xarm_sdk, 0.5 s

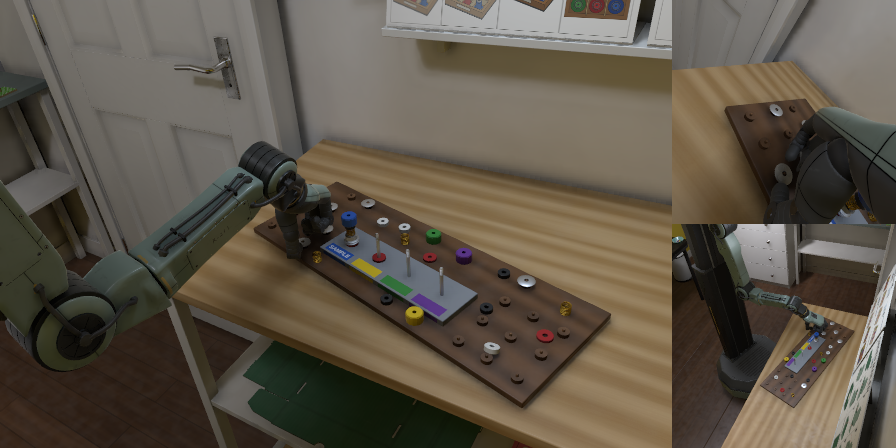R 557 171 818, 0 0 -100, 79 61 0, 20, tips 22 29 129, 23 84 130, 8 52 89, -13 49 80. Base. Camera 142 -632 1473, 43 70 -57, 80 -58 -12
arm.set_servo_cartesian([556.6, 171.3, 818.3, -179.8, 0.0, 127.5])
arm.set_gripper_position(148)
arm.move_thumb(22.0, 28.7, 128.6)
arm.move_index(22.6, 83.5, 130.2)
arm.move_middle(8.0, 52.3, 89.3)
arm.move_ring(-13.3, 48.6, 79.9)
base.move(0.0, 0.0, 0.0)

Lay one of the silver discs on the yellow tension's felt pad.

arm.set_servo_cartesian([556.6, 171.3, 818.4, -179.8, 0.0, 127.5])
arm.set_gripper_position(76)
arm.move_thumb(22.0, 33.4, 128.6)
arm.move_index(23.2, 73.8, 130.3)
arm.move_middle(8.0, 52.3, 88.8)
arm.move_ring(-13.3, 48.6, 80.0)
base.move(-0.1, 0.0, 0.0)
